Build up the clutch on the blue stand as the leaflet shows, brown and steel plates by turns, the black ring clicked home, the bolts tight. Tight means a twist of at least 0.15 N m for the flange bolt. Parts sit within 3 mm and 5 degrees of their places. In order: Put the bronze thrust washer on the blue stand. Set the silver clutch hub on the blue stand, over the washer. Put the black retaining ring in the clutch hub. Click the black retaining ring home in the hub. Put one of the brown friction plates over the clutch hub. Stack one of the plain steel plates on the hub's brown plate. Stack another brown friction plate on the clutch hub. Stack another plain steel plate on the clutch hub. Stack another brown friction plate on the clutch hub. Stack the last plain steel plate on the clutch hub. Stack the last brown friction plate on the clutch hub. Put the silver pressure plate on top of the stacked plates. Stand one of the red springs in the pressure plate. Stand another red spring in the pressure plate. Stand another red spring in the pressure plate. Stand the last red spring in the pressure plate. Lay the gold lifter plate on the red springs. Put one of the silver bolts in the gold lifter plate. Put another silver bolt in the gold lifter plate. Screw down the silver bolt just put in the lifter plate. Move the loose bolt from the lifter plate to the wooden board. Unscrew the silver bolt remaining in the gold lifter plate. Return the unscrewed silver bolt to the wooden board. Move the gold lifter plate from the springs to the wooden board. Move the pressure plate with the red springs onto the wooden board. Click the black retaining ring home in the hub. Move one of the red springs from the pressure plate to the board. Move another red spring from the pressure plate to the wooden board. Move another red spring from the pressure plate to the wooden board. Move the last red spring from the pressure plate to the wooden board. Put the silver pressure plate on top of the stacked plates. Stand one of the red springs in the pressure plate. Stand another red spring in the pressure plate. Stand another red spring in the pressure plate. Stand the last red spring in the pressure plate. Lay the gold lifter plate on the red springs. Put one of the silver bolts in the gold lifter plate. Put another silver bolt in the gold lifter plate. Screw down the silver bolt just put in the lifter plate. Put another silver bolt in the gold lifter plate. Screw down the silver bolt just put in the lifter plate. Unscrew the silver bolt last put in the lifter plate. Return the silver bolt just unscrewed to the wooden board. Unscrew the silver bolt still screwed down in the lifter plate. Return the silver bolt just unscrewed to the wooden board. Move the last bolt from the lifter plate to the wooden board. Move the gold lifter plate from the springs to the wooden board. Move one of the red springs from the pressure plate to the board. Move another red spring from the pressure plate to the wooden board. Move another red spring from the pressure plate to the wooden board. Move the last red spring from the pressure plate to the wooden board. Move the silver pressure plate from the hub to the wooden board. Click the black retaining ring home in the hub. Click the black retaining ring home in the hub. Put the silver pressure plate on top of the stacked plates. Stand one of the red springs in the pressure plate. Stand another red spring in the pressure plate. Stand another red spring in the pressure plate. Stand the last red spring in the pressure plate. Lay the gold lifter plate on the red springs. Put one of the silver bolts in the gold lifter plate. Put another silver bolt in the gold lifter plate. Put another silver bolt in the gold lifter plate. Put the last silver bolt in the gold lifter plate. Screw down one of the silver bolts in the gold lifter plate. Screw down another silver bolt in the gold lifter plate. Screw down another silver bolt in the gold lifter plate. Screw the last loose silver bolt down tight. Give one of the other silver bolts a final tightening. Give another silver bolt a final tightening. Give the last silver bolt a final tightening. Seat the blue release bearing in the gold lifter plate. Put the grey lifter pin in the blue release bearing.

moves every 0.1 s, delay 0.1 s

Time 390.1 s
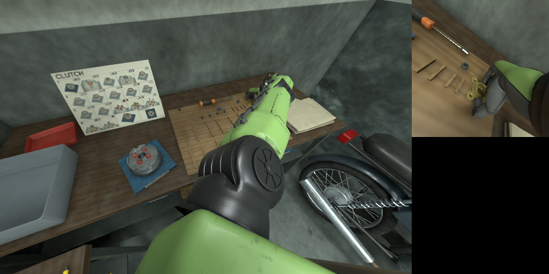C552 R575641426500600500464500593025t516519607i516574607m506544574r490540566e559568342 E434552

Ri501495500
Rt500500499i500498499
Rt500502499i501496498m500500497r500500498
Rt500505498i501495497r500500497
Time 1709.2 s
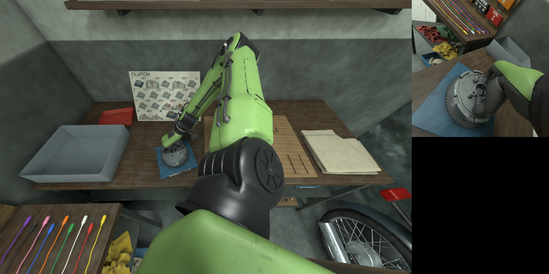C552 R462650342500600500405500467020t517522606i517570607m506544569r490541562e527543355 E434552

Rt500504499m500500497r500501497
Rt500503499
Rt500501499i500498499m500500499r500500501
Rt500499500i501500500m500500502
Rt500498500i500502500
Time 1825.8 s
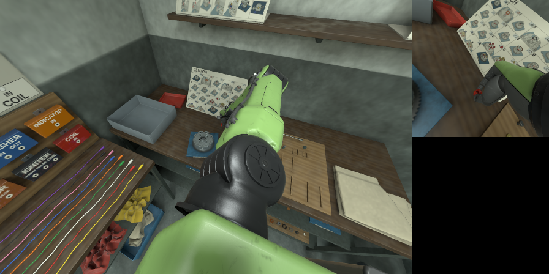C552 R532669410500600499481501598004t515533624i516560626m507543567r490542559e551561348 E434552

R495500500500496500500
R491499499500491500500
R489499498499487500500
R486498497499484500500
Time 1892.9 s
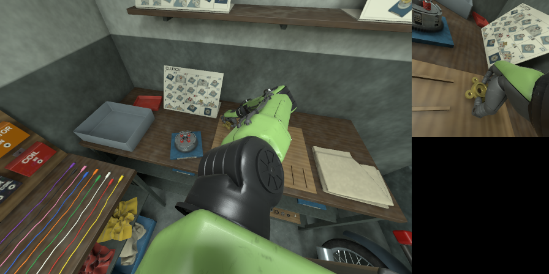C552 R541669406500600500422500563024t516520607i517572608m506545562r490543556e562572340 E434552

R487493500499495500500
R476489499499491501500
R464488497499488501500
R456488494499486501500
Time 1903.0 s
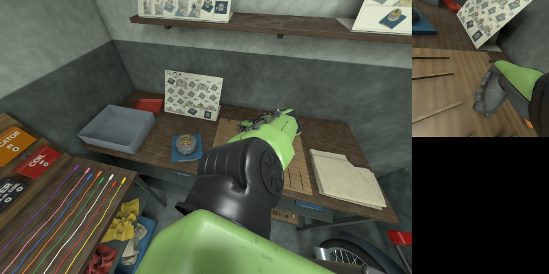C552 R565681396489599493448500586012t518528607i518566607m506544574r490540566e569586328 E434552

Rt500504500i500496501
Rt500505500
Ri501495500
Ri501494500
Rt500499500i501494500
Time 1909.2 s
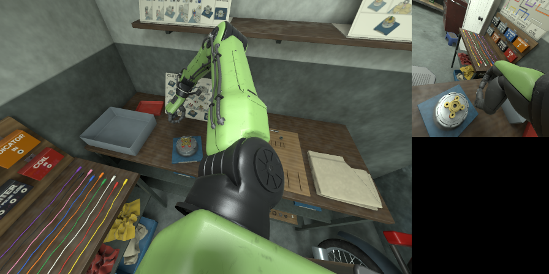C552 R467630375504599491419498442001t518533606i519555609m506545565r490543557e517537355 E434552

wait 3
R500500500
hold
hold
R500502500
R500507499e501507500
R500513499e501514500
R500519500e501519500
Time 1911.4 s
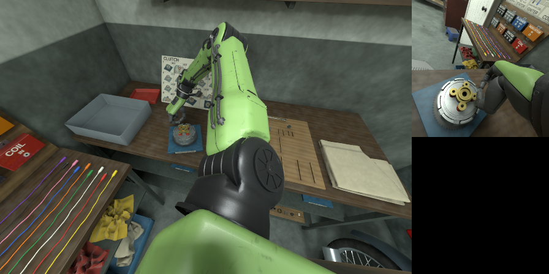C552 R467631375504600491418499442001t518533606i519555608m506544566r490542558e517537355 E434552

hold
hold
hold
hold
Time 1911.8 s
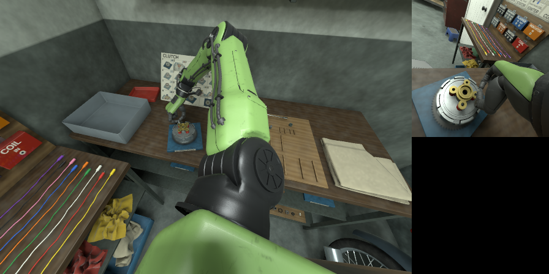C552 R467630375504599491419498442001t518533606i519555608m506544566r490542558e517537355 E434552

hold
hold
hold
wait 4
R499500499
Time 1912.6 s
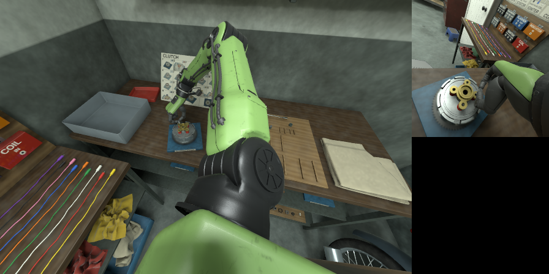C552 R467630375504599491419498442001t518533606i519555608m506544566r490542558e517537355 E434552

hold
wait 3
R500501500
R500502500
R500503500
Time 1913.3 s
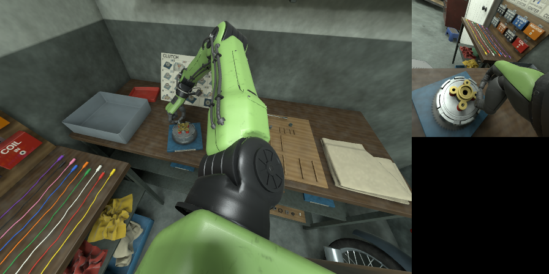C552 R467631375504599491419498442001t518533606i519555608m506544566r490542558e517537355 E434552

R500503500
R500504500e501505500
R500505499e501506500
R500504500e501506500
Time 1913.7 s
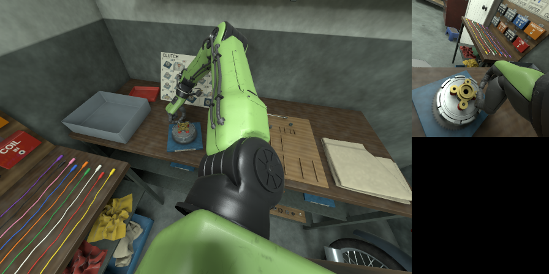C552 R467631375504599491419498442001t518533606i519555608m506544566r490542558e517537355 E434552

R500503500e500504500
R500504500e500504500
R500503499e500505500
R500503499e501503500
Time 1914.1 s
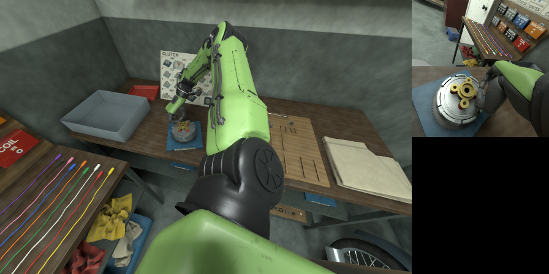C552 R467630375504599491419498442001t517533606i519555608m506544566r490542558e517537355 E434552

R500502500e501502500
hold
hold
hold
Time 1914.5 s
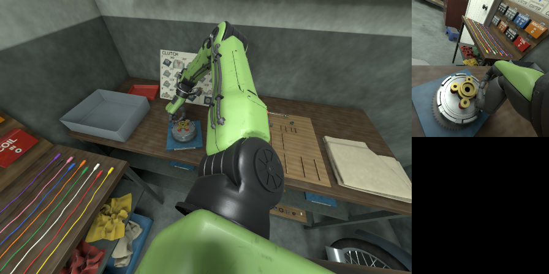C552 R467631375504599491419498442001t517533607i519555608m506544566r490542558e517537355 E434552

Ri500498499
Rt500501500i500499500
Rt500498500i500501500
Rt500497500i500503500
Rt500495500i500504500
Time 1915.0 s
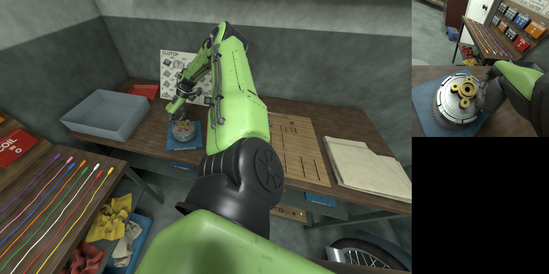C552 R467631375504599491419498442001t517533607i519555609m506544566r490542558e517537355 E434552

Rt500495500i499509499m500500502r500500502
Rt500499500m500499505r500499505
Rt500501500m500500506r500499505
Ri499501500m500500505r500499505
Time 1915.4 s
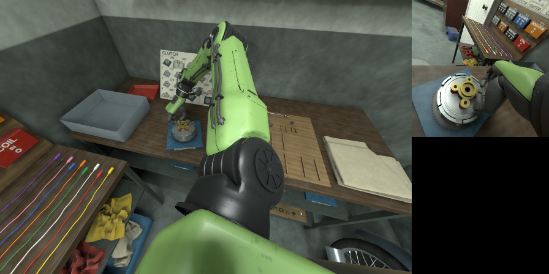C552 R467630375504599491419498442011t517528607i518563608m506544568r490541560e517537355 E434552

Rm500500503
Rm500500502r500500502
hold
Rm500500501r500500501
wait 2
R500499499
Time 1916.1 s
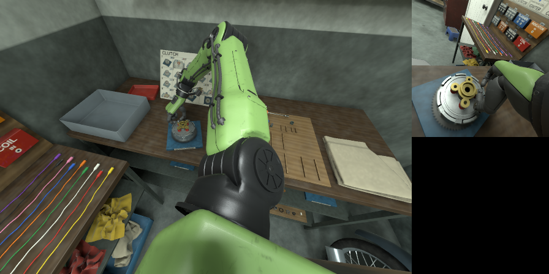C552 R467630375504599491419498442009t517529607i518564608m506543574r490540566e517537355 E434552

R500495499e501495500
R500488500e501488500
R500481500e501482500
R500476499e501479500
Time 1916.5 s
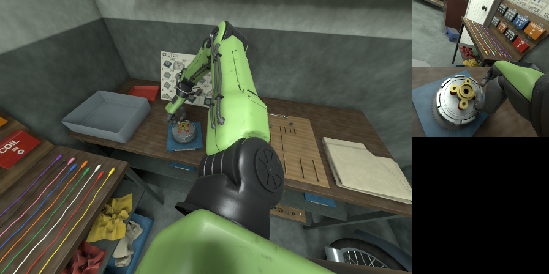C552 R467630375504599491419498442009t517529607i518564608m506543574r490540566e517538355 E434552

R500472499e500477500
R500473499e500477500
R501475499e501478500
R501476499e501478500
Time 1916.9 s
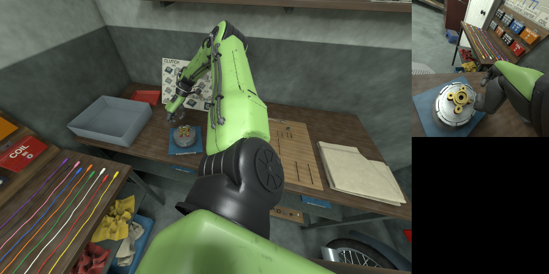C552 R467629375504599490419497442009t517529607i518564608m506543574r490540566e517538355 E434552

R501477499e501478500
R501476499e500478500
R501476499e500478500
R501477499e500478500
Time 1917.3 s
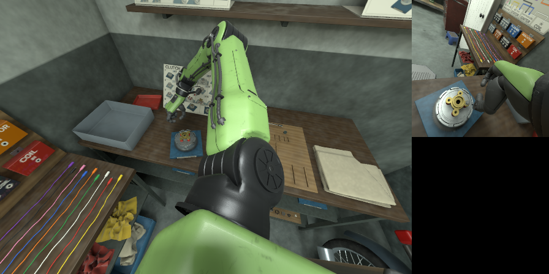C552 R467629375504599490419497442009t517529607i518564608m506543574r490540566e517538355 E434552

R501477499e501478500
R501477498e501478500
R500478498e501478500
R500481499e500479500
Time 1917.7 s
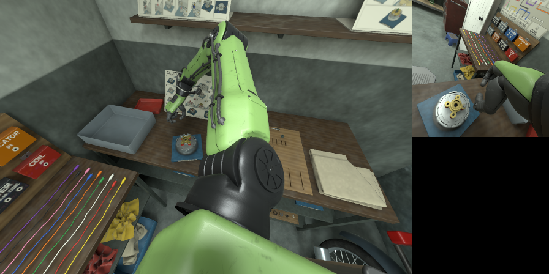C552 R467629375504599490419497442009t517529607i518564608m506543574r490540566e517538355 E434552

R501487499e500484500
hold
hold
hold
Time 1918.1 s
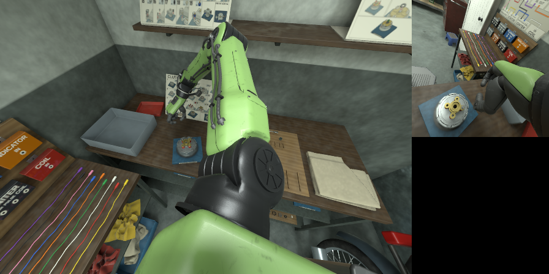C552 R467631375504599491419498442009t517529607i518564608m506543574r490540566e517537355 E434552

hold
hold
R508505504500504500500
R518513510499509500500t500498500i500502500
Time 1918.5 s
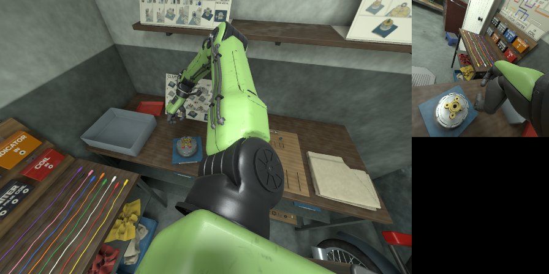C552 R467631375504599491418498442009t517529607i518564608m506543574r490540566e517537355 E434552

R529521514499514500500
R536525517499517500500
R540526517499518500500
R541525515499519500500
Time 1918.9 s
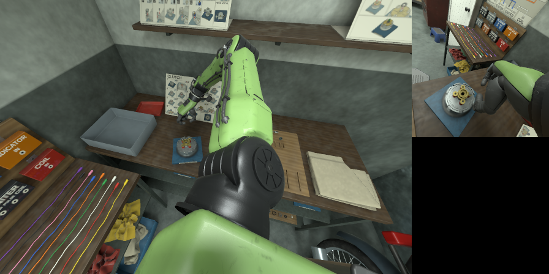C552 R480640381502599488408497462012t517528607i518566608m506543574r490540566e527544355 E434552

R540524514499519500500
R540523513500519499500
R541522513500518499500
R541521511500518499500
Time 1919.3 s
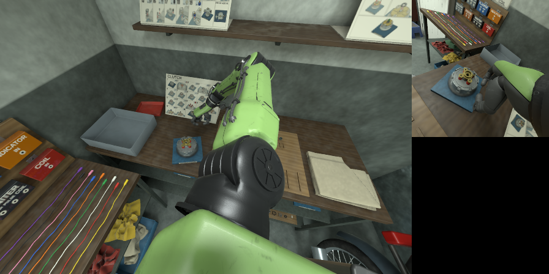C552 R498651388499599487401497489012t517527607i518566608m506543574r490540566e541554352 E434552

R541520510500519499500
R541520509499519499500
R542519508499519499500
R542518507499519499500
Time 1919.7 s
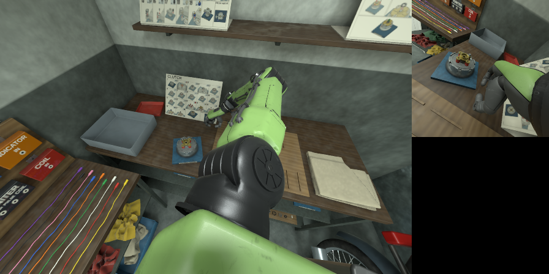C552 R516659392496599486402498518012t517527607i518566608m506543574r490540566e552562347 E434552

R541516506500518499500
R540516505500518499500
R540515504500519499500
R540515503499519499500
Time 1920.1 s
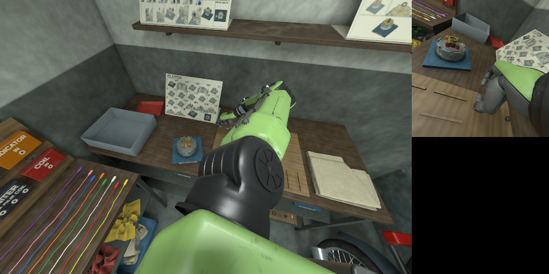C552 R534666394493599486410499544012t517527607i518566608m506543574r490540566e560570341 E434552

R540515502499519499500
R540514501499519499500
R539513500499519499500
R538512499500519499500
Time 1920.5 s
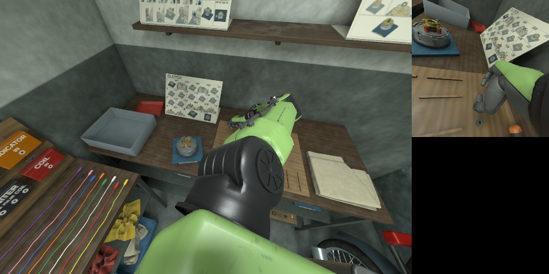C552 R552673395490599487427502568012t517527607i518566608m506543574r490540566e566577335 E434552

R537512498500519499500
R536512496499518499500
R533512497499517499500
R528511497500515500500
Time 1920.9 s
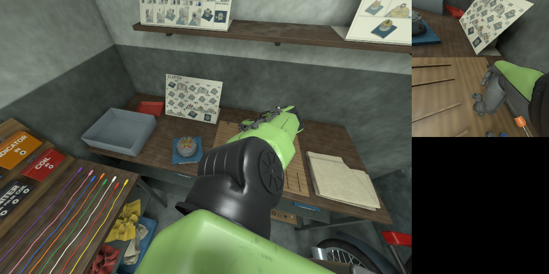C552 R567678394488599489448503586012t517527607i518566608m506543574r490540566e569583329 E434552

R521509497500512500500
R514507497500509499500
R509504498501505499500
R505502499501503499500
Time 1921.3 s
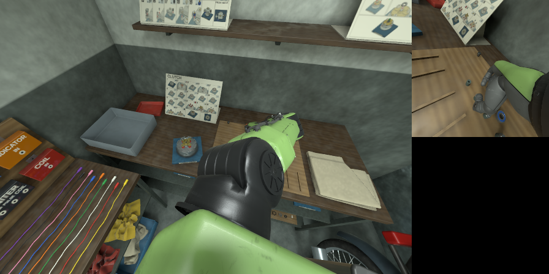C552 R576682393486599491463503593012t517527607i518566608m506543574r490540566e570587326 E434552

hold
hold
hold
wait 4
R500504499501502500500
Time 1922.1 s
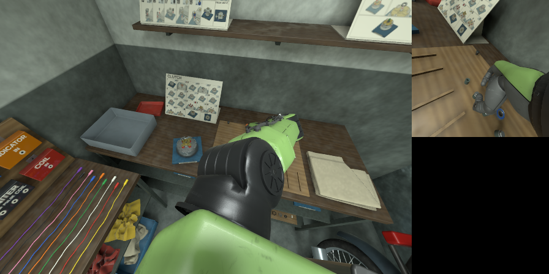C552 R577682393487599491464503593012t517527607i518566608m506543574r490540566e570588325 E434552

R500508498501504500500
R500510498501504499500
R500508499502503499500
R500506500502502499500
